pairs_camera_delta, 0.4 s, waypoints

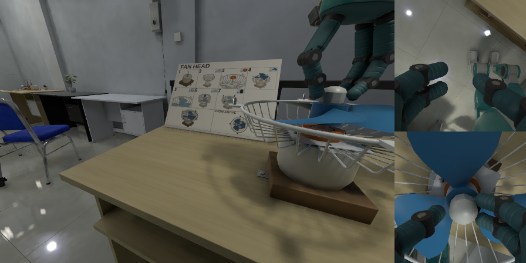R 210 -66 218, 0 94 35, 100 -3 6, 31, tips 0 -25 145, 12 24 147, -12 24 147. L -283 -138 87, 0 94 34, 99 -4 12, 25, tips 0 22 145, 12 -21 146, -12 -21 146. Base. Camera 195, 0 -94 -34

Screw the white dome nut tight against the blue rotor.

R: position x=+0 y=+1 z=-2 rotation rx=-0.2 ry=-49.9 rz=-18.1 grip=-1 thumb thumb_x=+0 thumb_y=+0 thumb_z=+0 index index_x=+0 index_y=+0 index_z=+0 middle middle_x=+0 middle_y=+0 middle_z=+0 | L: position x=-1 y=+1 z=+0 rotation rx=+0.0 ry=-0.2 rz=-0.4 grip=+1 thumb thumb_x=+0 thumb_y=-1 thumb_z=+1 index index_x=+0 index_y=+0 index_z=+0 middle middle_x=+0 middle_y=+0 middle_z=+0 | base forward=+0 left=+0 turn_left=+0.0
